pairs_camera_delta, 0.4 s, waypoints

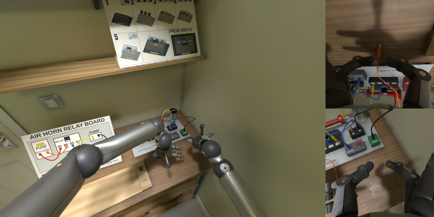R 192 178 778, -3 4 100, 100 -4 4, 24, tips 0 -21 145, 23 101 131, 0 20 147, -23 102 129. L 9 286 787, 2 61 79, -98 16 -10, 21, tips 0 21 129, 23 -103 129, 0 -18 130, -23 -102 129. Base. Camera 792, 0 -77 -64

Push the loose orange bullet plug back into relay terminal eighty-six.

R: position x=-1 y=+0 z=-1 rotation rx=+0.0 ry=+0.0 rz=-0.1 grip=+1 thumb thumb_x=+0 thumb_y=-1 thumb_z=+0 index index_x=+0 index_y=+3 index_z=-3 middle middle_x=+0 middle_y=+0 middle_z=+0 ring ring_x=+0 ring_y=+1 ring_z=-1 | L: position x=-2 y=+8 z=+17 rotation rx=+0.3 ry=-0.4 rz=-0.3 grip=+1 thumb thumb_x=+0 thumb_y=+0 thumb_z=+0 index index_x=+0 index_y=+1 index_z=+1 middle middle_x=+0 middle_y=+0 middle_z=+0 ring ring_x=+0 ring_y=-1 ring_z=+0 | base forward=+0 left=+0 turn_left=+0.0
